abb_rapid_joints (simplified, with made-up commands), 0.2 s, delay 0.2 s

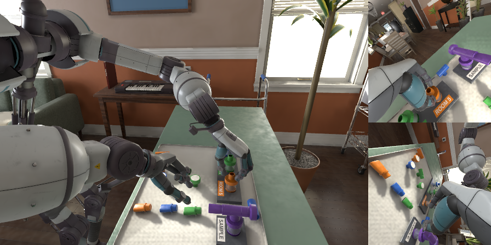R joints 100 73 -104 122 64 -19 -44, 630 -238 148, 64 -1 -77, 1 100 0, 24, tips 21 27 153, 22 89 155, 9 54 93. L joints 91 23 -87 93 39 -65 62, 769 -86 99, -1 -1 -100, -96 28 1, 30, tips 21 -33 153, 30 -83 154, 5 -83 154. Torso joints 485. Base. Camera 702 -713 592, -14 89 -43, 99 14 -3
T_ROB_R: MoveAbsJ [100.2,73.2,-103.6,122.3,64.5,-18.9,-44.4], v10, fine, tool0;
T_ROB_R: g_MoveTo 24.4;
T_ROB_R: Set_thumb [21.0,26.7,153.2];
T_ROB_R: Set_index [22.2,88.9,154.9];
T_ROB_R: Set_middle [8.8,54.2,92.8];
T_ROB_L: MoveAbsJ [91.0,23.4,-86.9,92.7,38.8,-64.8,62.0], v10, fine, tool0;
T_ROB_L: g_MoveTo 29.5;
T_ROB_L: Set_thumb [20.9,-32.8,152.6];
T_ROB_L: Set_index [29.7,-82.5,154.4];
T_ROB_L: Set_middle [5.5,-83.1,154.3];
Set_torso [485.1];
Set_base [0.0,0.0,0.0];

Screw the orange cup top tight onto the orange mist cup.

T_ROB_R: g_MoveTo 24.8;
T_ROB_R: Set_thumb [21.0,26.7,153.3];
T_ROB_R: Set_index [22.2,88.3,155.0];
T_ROB_R: Set_middle [8.8,54.3,92.3];
T_ROB_L: MoveAbsJ [88.7,14.9,-84.0,88.1,30.6,-91.2,93.6], v200, fine, tool0;
T_ROB_L: g_MoveTo 30.0;
T_ROB_L: Set_thumb [21.0,-32.7,152.6];
T_ROB_L: Set_middle [5.5,-83.8,154.3];
Set_base [0.0,-0.1,0.0];
